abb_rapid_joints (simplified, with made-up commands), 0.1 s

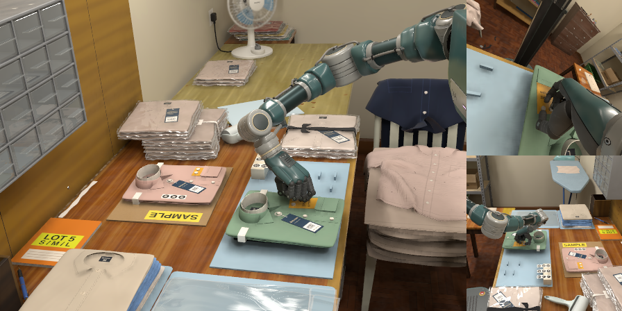R joints 62 39 -84 82 105 -87 -110, 451 -125 44, 1 0 -100, -85 52 -1, 8, tips 17 30 107, 18 63 108, 7 43 71, -10 40 62, -22 40 56. Torso joints 732. Base. Camera 464 1166 796, 9 -90 -43, -100 -7 -7
MoveAbsJ [62.3,39.0,-83.5,81.5,105.0,-87.0,-110.5], v10, fine, tool0;
g_MoveTo 8.1;
Set_thumb [17.2,30.0,106.6];
Set_index [17.7,63.5,107.8];
Set_middle [6.6,42.9,71.3];
Set_ring [-9.8,40.4,62.1];
Set_little [-21.8,40.0,56.1];
Set_torso [732.2];
Set_base [0.0,0.0,0.0];

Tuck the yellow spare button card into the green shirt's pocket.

MoveAbsJ [62.2,40.2,-82.5,82.6,105.7,-85.8,-107.3], v50, fine, tool0;
g_MoveTo 8.3;
Set_thumb [17.8,30.1,106.8];
Set_index [17.6,63.5,107.7];
Set_middle [6.6,43.1,72.9];
Set_ring [-9.9,40.9,63.7];
Set_little [-21.5,39.9,57.8];
